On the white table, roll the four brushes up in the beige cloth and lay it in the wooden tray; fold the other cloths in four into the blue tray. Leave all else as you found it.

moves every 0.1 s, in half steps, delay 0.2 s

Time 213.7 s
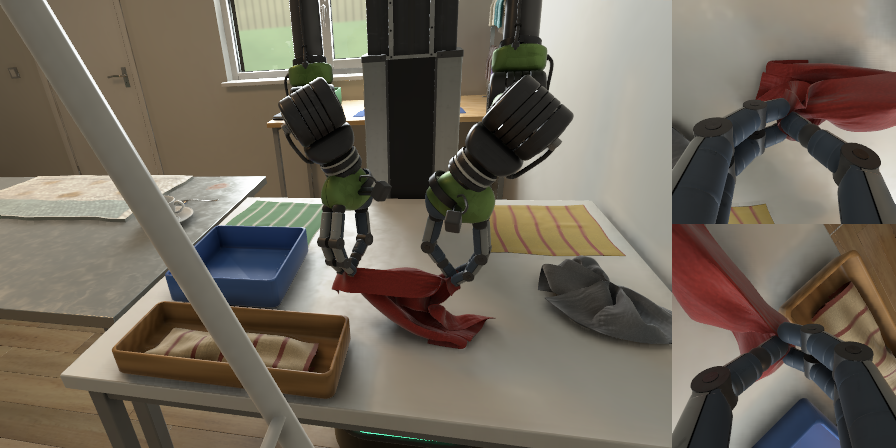C525 R500583391493593463430470436000t500495645i512504646m488505646e486538485 L539583382500600500410500543000t500506644i512496646m488496646e584535456

R502440502e500446496 L500440502e498446496
R500444502e500446496 L500444502e498446496
R500446502e500446498 L500446502e498446496
R500448502e500446498 L502446502e498446498
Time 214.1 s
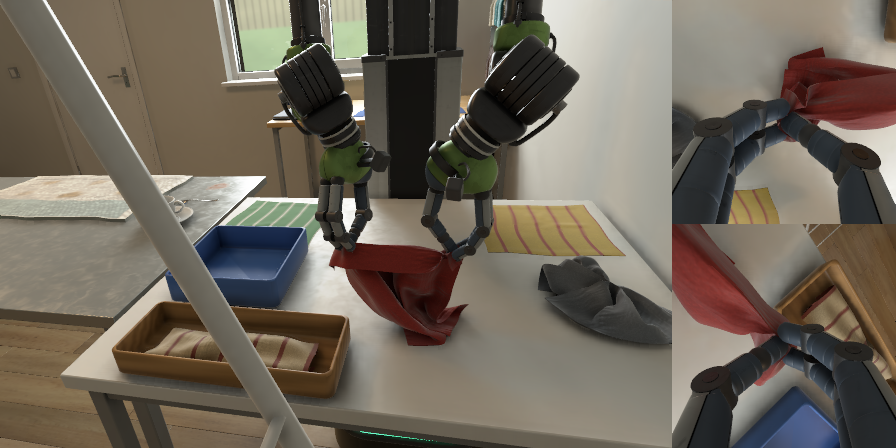C525 R500572391493593463430470436000t500495645i512504646m488505646e486528485 L539573382500600500410500543000t500506644i512496646m488496646e584526456

R500448502e500446498 L502448504e498446498
R500446502e500446498 L502446504e498446498
R500446502e500446498 L500446502e498446496
R500446502e500446498 L500446502e498446496
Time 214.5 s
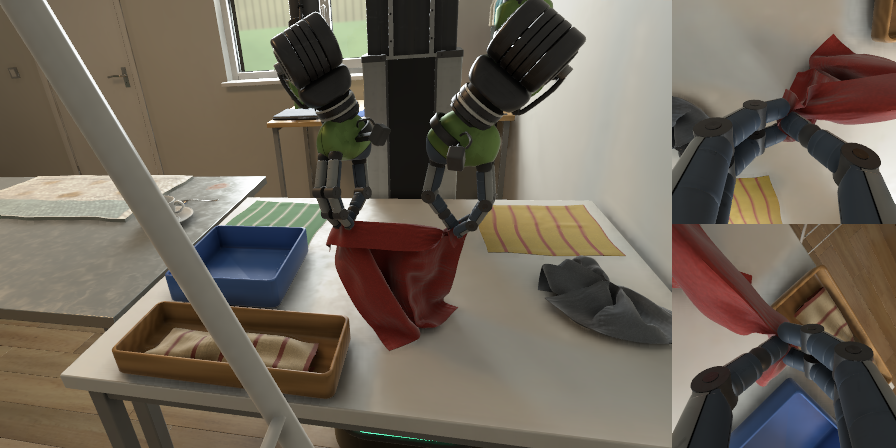C525 R500563391493593463430470436000t500495645i512504646m488505646e486519485 L539564382500600500410500543000t500506644i512496646m488496646e584517456

R500448502e500446498 L500446502e498446496
R500450502e500446498 L500450502e498446496
R500460502e500448500 L500460502e498446498
R500474504e500462500 L500474502e498462498
